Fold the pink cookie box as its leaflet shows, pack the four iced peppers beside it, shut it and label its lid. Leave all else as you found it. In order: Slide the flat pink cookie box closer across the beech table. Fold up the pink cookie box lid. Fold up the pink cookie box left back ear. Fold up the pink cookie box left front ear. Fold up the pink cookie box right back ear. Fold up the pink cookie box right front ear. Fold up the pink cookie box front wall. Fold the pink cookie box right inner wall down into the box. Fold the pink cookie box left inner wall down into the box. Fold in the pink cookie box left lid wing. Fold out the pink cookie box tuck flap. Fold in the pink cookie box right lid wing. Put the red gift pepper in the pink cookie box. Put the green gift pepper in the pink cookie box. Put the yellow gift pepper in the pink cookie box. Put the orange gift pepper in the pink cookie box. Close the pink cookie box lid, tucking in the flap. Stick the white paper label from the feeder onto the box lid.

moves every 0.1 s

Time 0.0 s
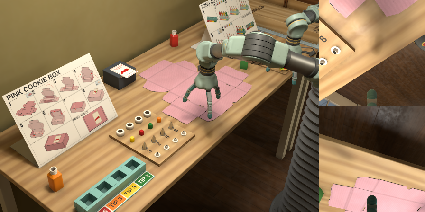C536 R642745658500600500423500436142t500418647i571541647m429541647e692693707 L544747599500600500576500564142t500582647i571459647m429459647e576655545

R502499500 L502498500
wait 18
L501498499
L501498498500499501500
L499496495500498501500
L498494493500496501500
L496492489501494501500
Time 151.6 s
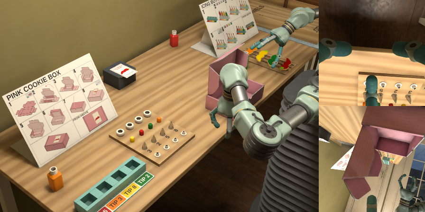C536 R618735685429561466535489407142t500418647i571541647m429541647e728694723 L561744553500600500492500400059t500538639i532481639m468481639e574699485

hold
hold
hold
hold
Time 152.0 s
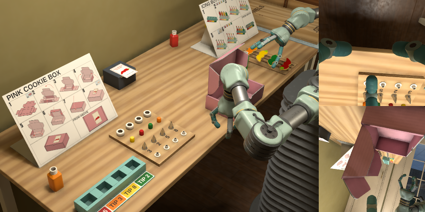C536 R619735684429561466535489407142t500418647i571541647m429541647e729694723 L561743552500600500492500400059t500538639i532481639m468481639e574699485

hold
hold
R511502506500510493500t500503500i498499500m503499500
R522505513501521486500t500512500i490495500m510494500
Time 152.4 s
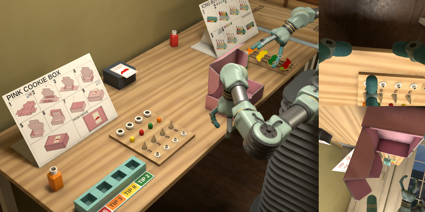C536 R620736686429564469530487405142t500420647i569540647m431540647e729694723 L561744553500600500492500400059t500538639i532481639m468481639e574699485

R530508519501529481500i490495500
R531509521501532480500t500510499i491495499m508495499
R531509522501533479500t500506499i492495499m508495499
R531509522501533479500t500506500i491495500m509495500
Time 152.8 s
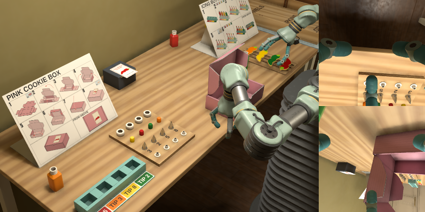C536 R630740693440580494491486401116t500433646i556533647m443533647e732690721 L561743553500600500492500400059t500538639i532481639m468481639e574699485

R531509522501533479500t500505500i490494500m510495500
R531509522501532479500t500506500i490494500m510494500e484480500
R531506523498532479500t500507500i490494500m510494500e485482500
R532504524495532479500t500508500i490494500m510494500e490485500
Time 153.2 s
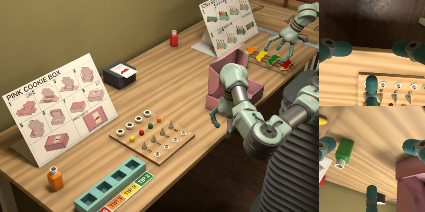C536 R641743702462592512453492412093t500441647i545526647m455526647e729685721 L561744553500600500492500400059t500538639i532481639m468481639e574699485

R533501525492533481500t500508500i490494500m510494500e496490499
R534501525490532482500t500508500i490494500m510494500
R535506525489531483500t500508500i496497500m504498500
R535514526488529485500t500508500i496497500m505498500
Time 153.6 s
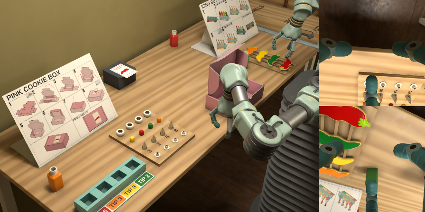C536 R653745710486598511424496436072t500451647i536520647m464521647e729683721 L561743553500600500492500400059t500538639i532481639m468481639e574699485

R534526526488527487500t500512500
R533532525489525489500t500504500i493496499m507496499
R524526518492517492500t500515497i479488493m521488493
R514514510496509496500t500501500i498499500m501499500
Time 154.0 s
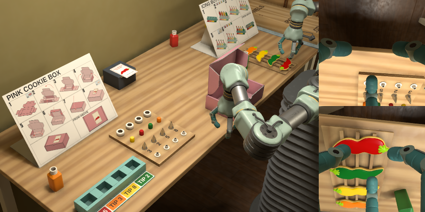C536 R662754717499600500409500458045t500463645i524513644m476514644e733687721 L561743553500600500492500400059t500538639i532481639m468481639e574699485

Rt500502500i505503501m495503501
Ri511507503m489506503
hold
hold
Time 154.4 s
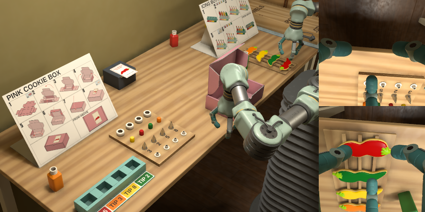C536 R663755718500600500409500459060t500462646i533519647m467519647e733688721 L561743553500600500492500400059t500538639i532481639m468481639e574699485

hold
hold
R499500499
hold
hold
R501499500
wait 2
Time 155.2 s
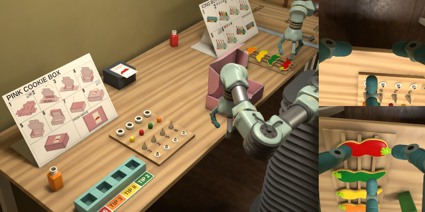C536 R663755718500600500409500459060t500462646i533519647m467519647e733688721 L561743553500600500492500400059t500538639i532481639m468481639e574699485

hold
R501512501
R502525502500501500500
R502535502
R502535502e495511503
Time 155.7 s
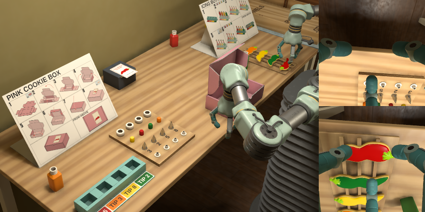C536 R663761718500600500409500459060t500462646i533519647m467519647e732691721 L561743553500600500492500400059t500538639i532481639m468481639e574699485

R502530501
R502523500
R501516500
R501510500
